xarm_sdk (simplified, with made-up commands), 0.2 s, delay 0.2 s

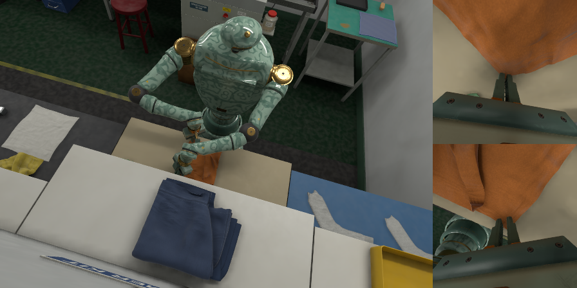R 369 -100 16, 1 0 -100, 67 -74 0, 10. L 585 -119 18, 24 -23 -94, 70 71 0, 4. Base. Camera 974 73 1198, -46 -3 -89, -26 96 10
right.set_servo_cartesian([368.5, -99.6, 16.0, 179.9, -0.4, 42.3])
right.set_gripper_position(79)
left.set_servo_cartesian([585.1, -118.5, 18.1, 179.8, 19.6, 135.5])
left.set_gripper_position(32)
base.move(0.0, 0.0, 0.0)

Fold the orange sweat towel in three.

right.set_servo_cartesian([368.1, -99.8, 27.2, 180.0, -0.3, 34.9])
right.set_gripper_position(162)
left.set_servo_cartesian([583.0, -118.4, 28.0, 180.0, 18.6, 144.8])
left.set_gripper_position(163)
